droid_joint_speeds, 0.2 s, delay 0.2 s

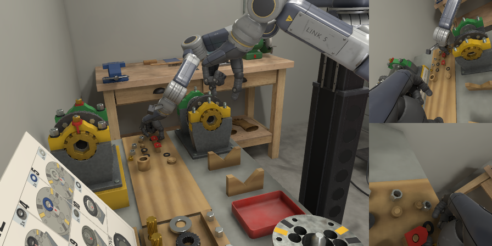R joints 27 71 -108 73 39 -82 115, 567 -202 3, 1 -1 -100, 61 -79 1, 21, tips 16 22 107, 17 72 107, 6 43 74, -10 40 66, -21 39 59. L joints 63 81 -62 104 100 -85 -19, 439 201 290, 0 0 -100, -50 86 0, 28, tips 15 -17 124, 15 -76 125, 6 -44 74, -10 -40 66, -21 -39 60. Torso joints 637. Base. Camera 720 835 505, -25 -89 -39, -96 29 -5

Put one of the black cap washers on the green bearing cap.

[-0.01, -0.01, 0.00, -0.01, 0.00, 0.01, 0.00, 0.80, 0.002, 0.010, -0.002, 0.000, -0.010, 0.000, 0.000, 0.000, 0.000, 0.000, 0.000, 0.000, 0.000, 0.000, 0.000, -0.01, 0.00, 0.00, -0.01, 0.00, 0.00, 0.00, 0.72, 0.000, 0.000, 0.000, 0.000, 0.000, 0.000, 0.000, 0.000, 0.000, 0.000, 0.000, 0.000, 0.000, 0.000, 0.000, 0.000, 0.000, 0.000, 0.00]
